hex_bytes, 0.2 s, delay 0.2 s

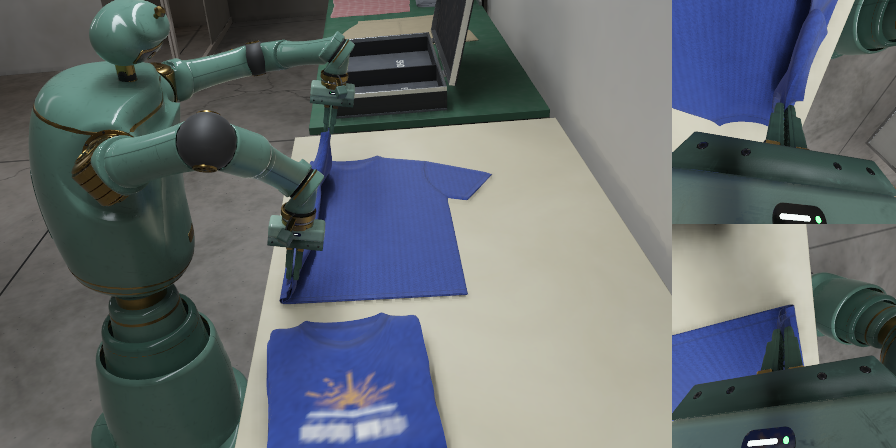R -165 800 1185, -20 98 -1, -98 -20 2, 4. L -84 697 1691, -19 98 1, -98 -19 1, 3. Base. Camera 864, -5 50 86, 100 9 0

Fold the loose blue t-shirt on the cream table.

73B85F80C80B82479EFB873091283E8028287A6FBD8A77C47A2
